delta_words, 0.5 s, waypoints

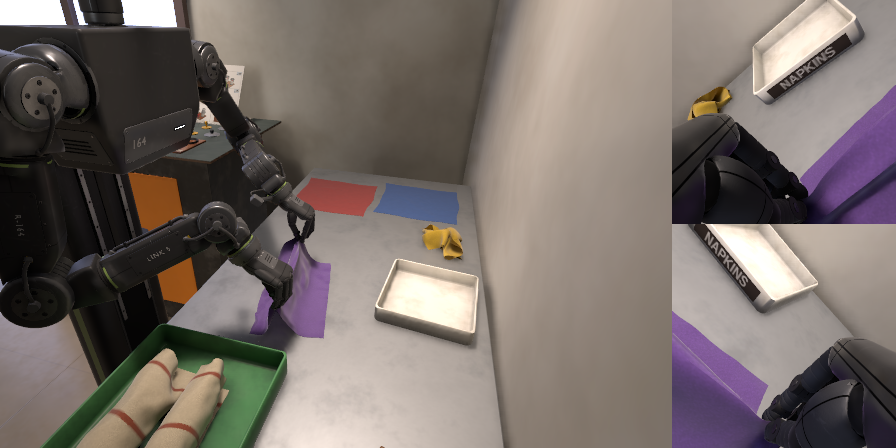R -103 496 595, 2 100 0, 99 -2 -12, 0, tips 12 36 104, 18 43 106, 2 39 106, -11 38 102, -23 39 91. L -75 495 836, 2 100 0, -99 2 11, 0, tips 12 -33 105, 19 -41 105, 4 -39 105, -10 -38 102, -24 -40 92. Base. Camera 1383, 1 48 88, 100 -3 0

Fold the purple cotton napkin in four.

R right 4 up 14 near 1 tipaway 0t504521489i499484493m502493496r500500500 L right 3 up 13 near 1 tipaway 0 open 1t503475489i496515494m501507496r500500500l500499500 B500500500
